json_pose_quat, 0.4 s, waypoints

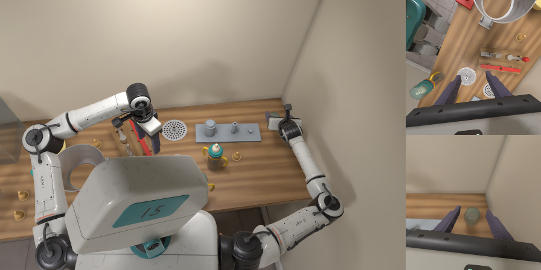R 693 -474 83, 79 -4 -61, -5 -100 0, 78. L 447 62 221, 0 0 -100, 71 71 0, 75. Base. Camera -110 -105 1139, 54 -3 -84, 0 -100 3
{"right": {"position": [0.693, -0.474, 0.083], "rotation": [0.009, 0.897, -0.023, 0.441], "gripper": 0.078}, "left": {"position": [0.447, 0.062, 0.221], "rotation": [0.001, -0.384, -0.923, 0.001], "gripper": 0.075}, "base": [0.000, 0.000, 0.000]}

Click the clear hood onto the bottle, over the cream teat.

{"right": {"position": [0.716, -0.475, 0.026], "rotation": [0.010, 0.897, -0.023, 0.441]}}
